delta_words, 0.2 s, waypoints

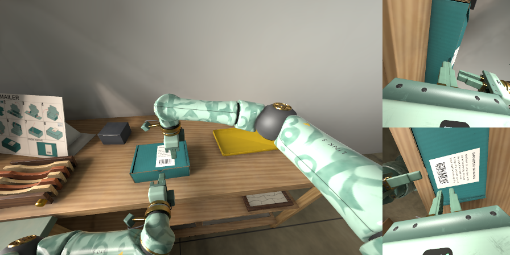R -70 402 332, -1 100 0, -15 0 99, 16. L -109 450 256, -13 29 95, -4 -96 28, 0. Base. Head -10 39. Camera 517, 0 63 78, 100 0 0

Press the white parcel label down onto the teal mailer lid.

R right 39 up 24 away 12 tipaway 0 open 8 L left 37 up 34 near 3 tipaway 0 B500500500
